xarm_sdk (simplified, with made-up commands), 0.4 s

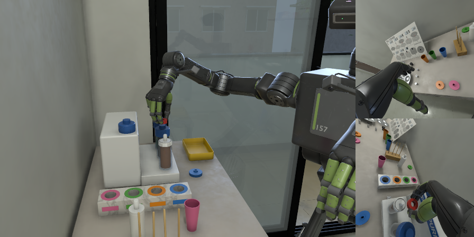R 378 -481 230, -1 0 -100, 93 36 -1, 27, tips 15 24 124, 23 66 125, 7 67 125, -10 41 59, -21 40 54. L 450 157 276, 0 0 -100, -100 0 0, 96, tips 15 12 123, 21 -106 124, 4 -106 125, -13 -107 122, -28 -104 102. Base. Camera 925 315 553, -58 -75 -32, -79 61 0
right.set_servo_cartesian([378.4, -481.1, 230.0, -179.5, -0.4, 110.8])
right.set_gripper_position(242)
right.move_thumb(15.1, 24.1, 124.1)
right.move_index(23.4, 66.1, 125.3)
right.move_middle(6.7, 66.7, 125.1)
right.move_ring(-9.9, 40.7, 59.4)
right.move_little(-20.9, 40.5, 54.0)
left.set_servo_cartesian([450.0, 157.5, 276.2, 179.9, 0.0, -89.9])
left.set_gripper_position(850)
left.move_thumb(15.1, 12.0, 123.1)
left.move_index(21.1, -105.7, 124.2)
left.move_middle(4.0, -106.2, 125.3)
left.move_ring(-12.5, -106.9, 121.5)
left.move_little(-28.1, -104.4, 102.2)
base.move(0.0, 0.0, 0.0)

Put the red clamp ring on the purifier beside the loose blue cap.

right.set_servo_cartesian([400.0, -561.7, 244.0, -179.3, -0.2, 100.0])
right.set_gripper_position(108)
right.move_thumb(16.1, 35.1, 122.1)
right.move_index(22.6, 60.1, 124.3)
right.move_middle(6.5, 62.1, 123.3)
right.move_ring(-9.8, 42.3, 55.8)
right.move_little(-21.3, 41.3, 51.4)
left.set_servo_cartesian([449.8, 156.8, 276.6, 179.9, 0.0, -89.9])
